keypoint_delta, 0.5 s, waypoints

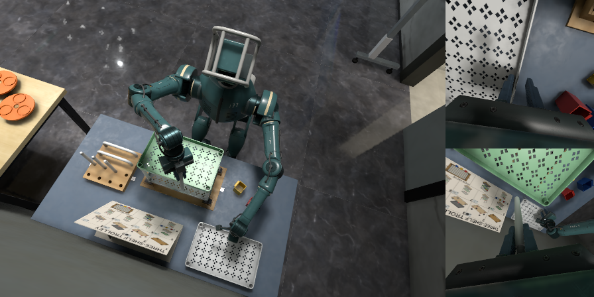R -75 851 262, 11 95 -30, 89 4 45, 16. L 179 1242 90, -1 100 0, 31 0 95, 26. Base. Camera 1949, 9 91 41, 99 -10 0

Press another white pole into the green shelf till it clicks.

R603479488520505521491502507 L500500500
